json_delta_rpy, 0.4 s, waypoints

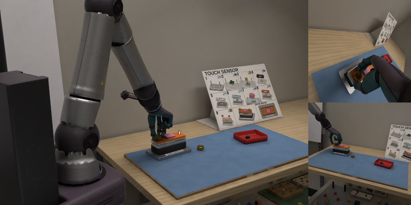R 499 106 96, -1 -1 -100, 97 23 -1, 31, tips 15 24 124, 23 70 125, 7 70 125, -10 40 66, -21 39 59. Base. Camera -451 -729 571, 72 64 -26, 66 -75 -1

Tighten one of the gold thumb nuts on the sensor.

{"arm": {"position": {"x": -0.3, "y": -0.2, "z": 0.6}, "rotation": {"roll": 0.6, "pitch": -0.5, "yaw": 15.4}, "thumb": {"thumb_x": -0.2, "thumb_y": 0.0, "thumb_z": 0.0}, "index": {"index_x": 0.0, "index_y": 0.1, "index_z": 0.0}, "middle": {"middle_x": 0.0, "middle_y": -0.7, "middle_z": -0.1}, "ring": {"ring_x": -0.1, "ring_y": 0.1, "ring_z": -0.7}, "little": {"little_x": 0.3, "little_y": -0.1, "little_z": 0.1}}, "base": {"forward": 0.0, "left": 0.1, "turn_left": 0.0}}
